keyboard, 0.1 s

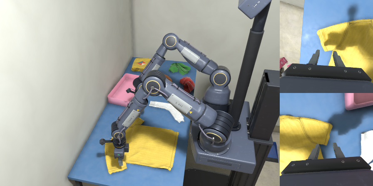R -30 1082 1222, 0 100 1, 46 0 89, 46. L -133 1083 845, 0 100 -1, 7 1 100, 45. Base. Camera 1159, -2 60 80, 100 3 0

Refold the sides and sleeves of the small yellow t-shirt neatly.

R> d1 f3 e3 L> f4 s1 q3
